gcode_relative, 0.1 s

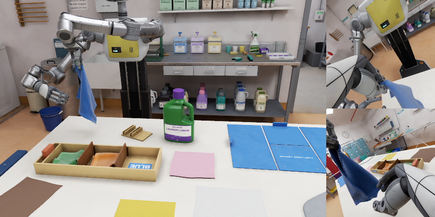R 578 -235 218, -38 80 -47, 90 43 0, 32, tips 15 27 134, 25 75 135, 6 75 135, -11 75 131. L 581 -124 393, -1 0 -100, 97 25 -1, 0, tips 17 -41 135, 26 -54 136, 7 -54 136, -11 -51 132. Base. Camera 1940 533 746, -91 -14 -40, -13 99 -4

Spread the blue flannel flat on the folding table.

T1 G91 G1 X-2.5 Y4.7 Z-0.8 A0.0 B0.0 C0.0 S31.7
T2 G91 G1 X-0.4 Y0.1 Z0.2 A0.0 B0.0 C0.0 S0.1
